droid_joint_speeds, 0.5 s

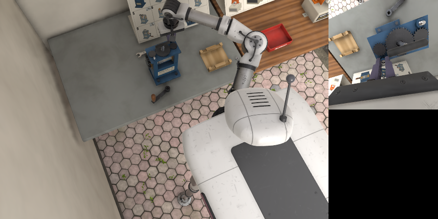R joints 50 110 -87 95 -70 92 53, 755 4 230, -1 0 -100, 11 99 0, 12. Torso joints 648. Base. Camera -6 351 1587, 31 -12 -94, -39 -92 -1

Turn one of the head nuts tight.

[0.00, 0.01, 0.00, 0.00, 0.00, 0.00, 2.18, 1.00, -0.001, 0.000, 0.000, 0.000]
